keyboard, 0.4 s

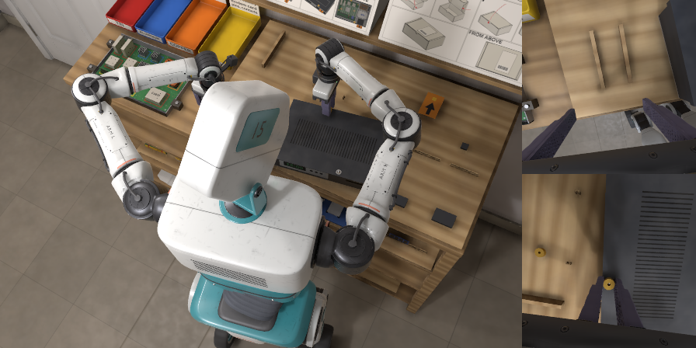R 71 1360 889, 0 100 0, -44 0 -90, 21. L -249 1343 860, 0 100 0, 85 0 -52, 128. Base. Camera 1448, -9 89 44, 100 10 0

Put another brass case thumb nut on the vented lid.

R> e12 z15 L> x1
